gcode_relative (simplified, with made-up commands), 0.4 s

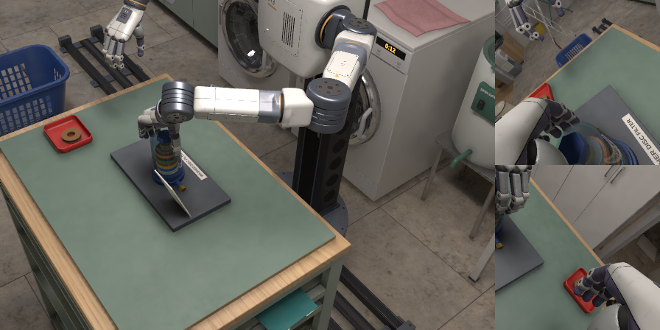R 549 -124 1114, 0 1 -100, 94 34 0, 66, tips 15 6 124, 21 87 125, 4 88 126, -12 88 122, -28 90 109. L 608 157 1056, 0 1 -100, 0 100 1, 83, tips 16 2 125, 21 -96 125, 4 -96 125, -13 -94 122, -27 -88 109. Base. Camera 1100 1123 2024, -44 -57 -70, -81 59 3

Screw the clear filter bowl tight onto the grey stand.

T1 G91 G1 X0.0 Y0.0 Z0.0 A0.0 B0.0 C0.0 S66.0
T2 G91 G1 X-0.6 Y-1.1 Z0.8 A-0.4 B-0.1 C38.4 S81.1
T2 M100 (thumb) 0.2 -2.3 0.1
T2 M100 (little) -0.2 -1.1 -0.9
